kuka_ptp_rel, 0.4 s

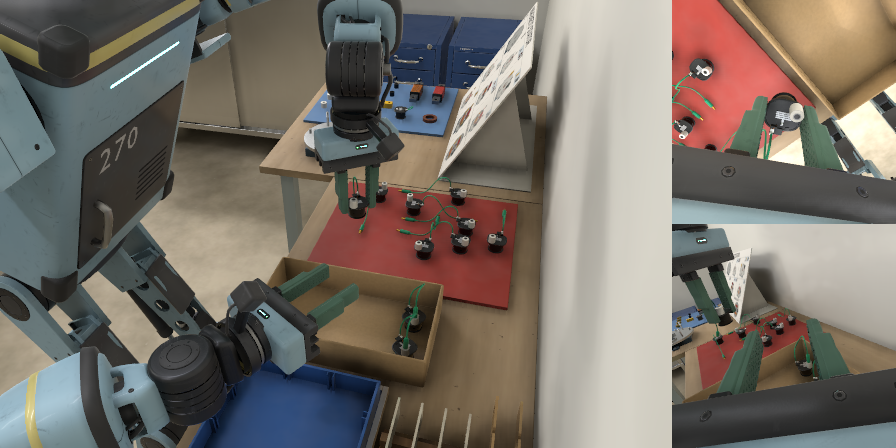R joints 33 56 -31 119 135 -20 98, 467 -156 183, 50 87 0, 87 -50 0, 43. L joints 134 15 -115 103 108 -68 24, 442 35 176, 0 0 -100, -82 -57 0, 32. Torso joints 444. Base. Camera 644 -654 667, -26 76 -60, 95 30 -4

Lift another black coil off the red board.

R: PTP_REL {A1 18.71, A2 -4.46, A3 -23.31, A4 -0.86, A5 -8.17, A6 13.15, A7 8.43}
L: PTP_REL {A1 -1.69, A2 -9.30, A3 0.87, A4 -18.12, A5 5.15, A6 -3.64, A7 11.91}
L: GRIP(0.9)
SET_torso({t1 2.5})
